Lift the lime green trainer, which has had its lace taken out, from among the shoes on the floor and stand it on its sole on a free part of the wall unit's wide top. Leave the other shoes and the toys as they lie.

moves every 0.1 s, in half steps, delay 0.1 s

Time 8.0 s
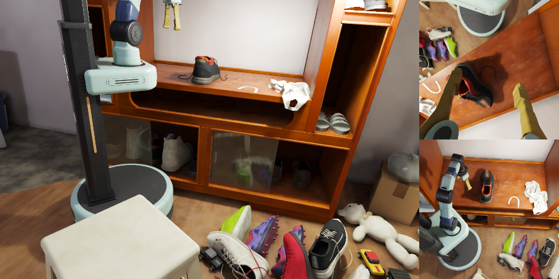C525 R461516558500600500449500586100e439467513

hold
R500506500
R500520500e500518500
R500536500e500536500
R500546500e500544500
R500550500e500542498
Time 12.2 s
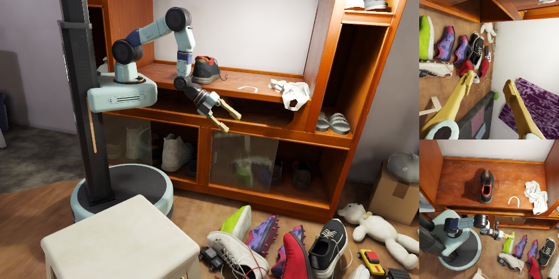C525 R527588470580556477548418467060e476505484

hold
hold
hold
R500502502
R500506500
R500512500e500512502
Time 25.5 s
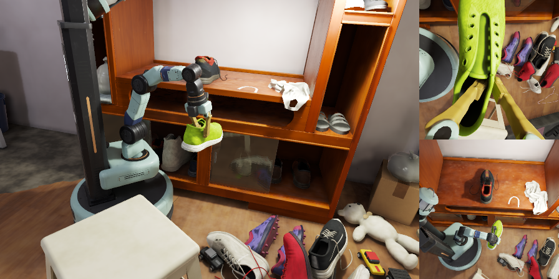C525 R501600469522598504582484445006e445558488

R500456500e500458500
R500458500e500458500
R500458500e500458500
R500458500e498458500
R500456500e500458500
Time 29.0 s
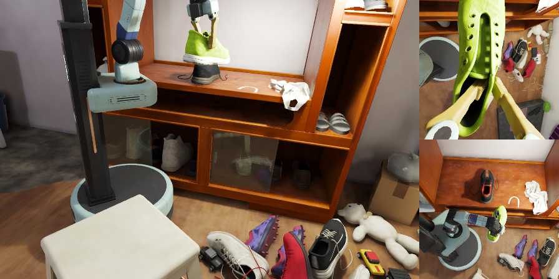C525 R501523469522598504582484445006e444480488

hold
hold
R499496506
R494490532502496502500
R485482560504492501500
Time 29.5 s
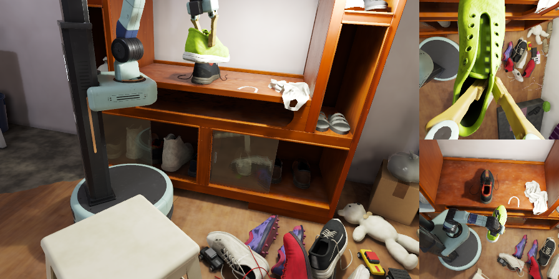C525 R501522470522598504582484445006e444479488

R478476586507488503500
R473474603507484503500
R469476610509482502500
R467478611511482502500
R463484611511480502500
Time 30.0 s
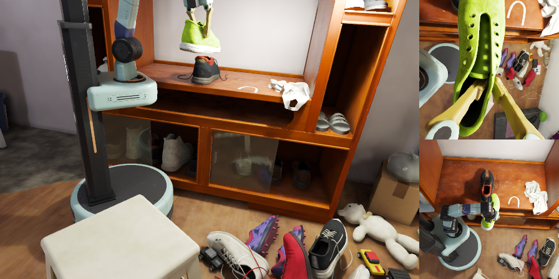C525 R495517492519598509588487454006e437477494

R461490612509478502500
R459496610509478502500
R456502609509478504500
R454508609509478504500
R452514607507478505500
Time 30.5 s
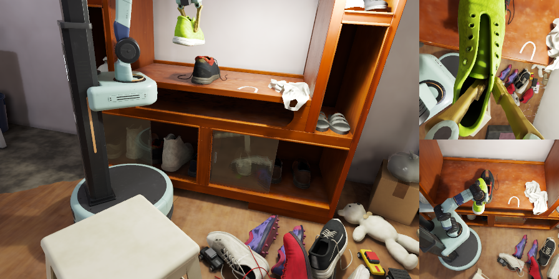C525 R485515521515597518595490470006e431477496

R451520603505478503500
R448526600503478504500
R446532598503478504500
R443538595502480502500
R443544591504480501500
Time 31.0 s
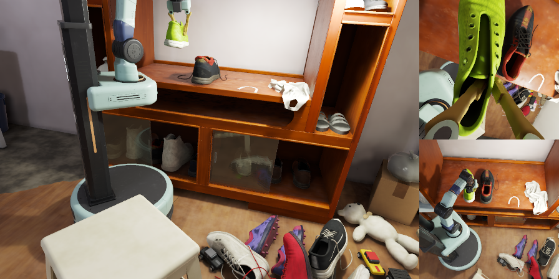C525 R472522548510597521599493489006e433477499

R442550587504480499500
R441556581504482499500
R440562577504482497500
R444566568503480495500
R452570556503480495500
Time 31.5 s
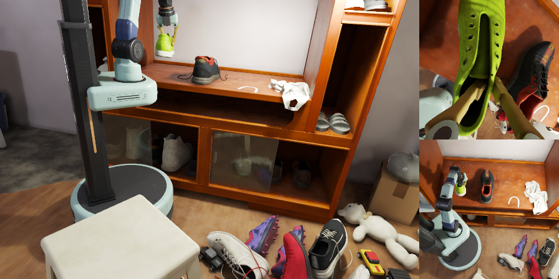C525 R457536570508597523599490506006e435479509

R470570532504488497500
R486564513504494499500
R496552503
R498542500
R500532498
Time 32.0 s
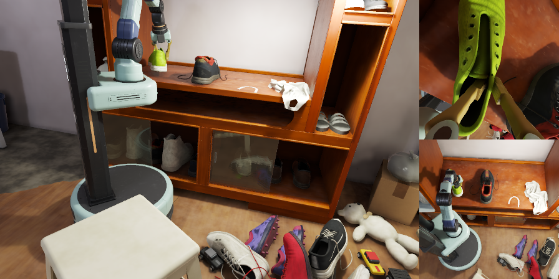C525 R450553578509596525598487515006e434481516

R500524498
R500512498
hold
hold
R500504498498500502527
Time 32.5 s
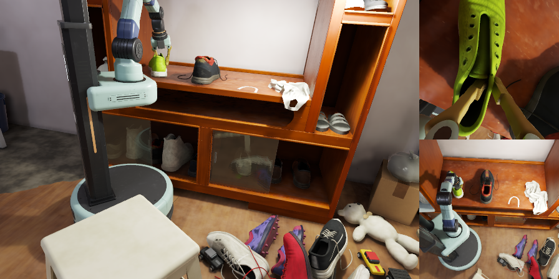C525 R450558578509596526598486515006e435482517

hold
hold
hold
hold
hold
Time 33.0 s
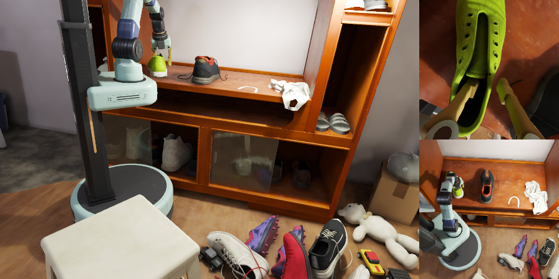C525 R450559578509596525598487515033e435482518

R500496500
R499480496
R496462493
R496446489
R495440487500500500507
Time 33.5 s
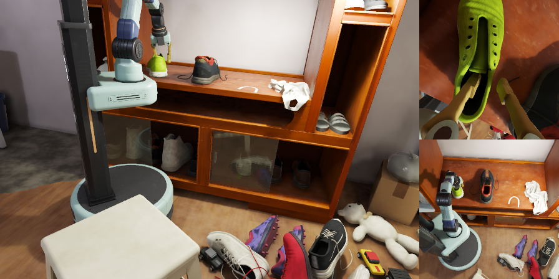C525 R449553577508596525598487515033e434481516

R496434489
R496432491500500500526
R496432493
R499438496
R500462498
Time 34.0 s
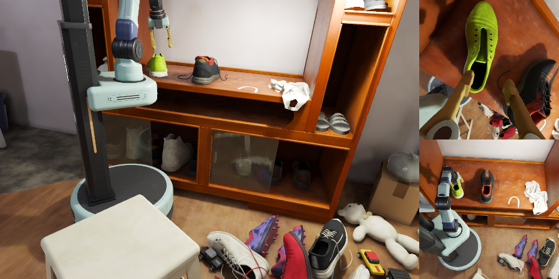C525 R448536574509596526598487515059e433479510

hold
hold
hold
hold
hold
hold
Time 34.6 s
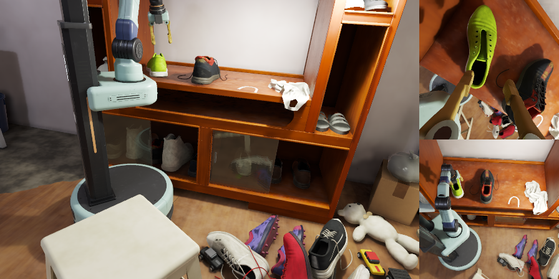C525 R448533574509596525598487515059e433479509

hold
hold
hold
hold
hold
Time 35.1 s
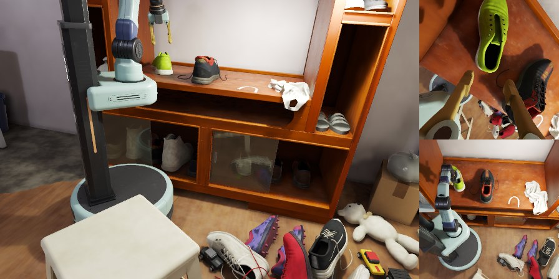C525 R448533574509596525598487515059e433479510

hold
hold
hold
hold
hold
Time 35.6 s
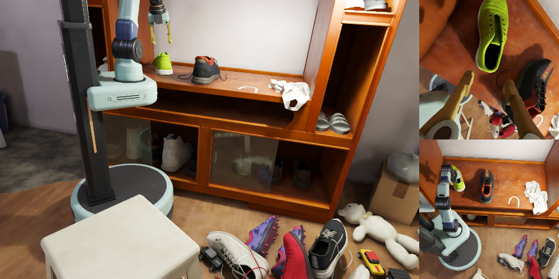C525 R448533574509596525598487515059e433479510

done
